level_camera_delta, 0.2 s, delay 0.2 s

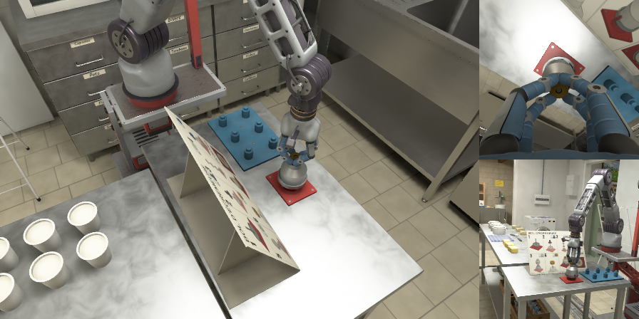R 144 671 605, 0 100 0, -92 0 39, 0, tips 19 -7 145, 18 6 146, -18 12 146, -18 -12 146. Base. Camera 1657, 0 75 66, 100 1 0

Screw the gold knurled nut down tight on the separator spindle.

R501499501500498500523t499486502i500514501m500507501r500494501 B500500500
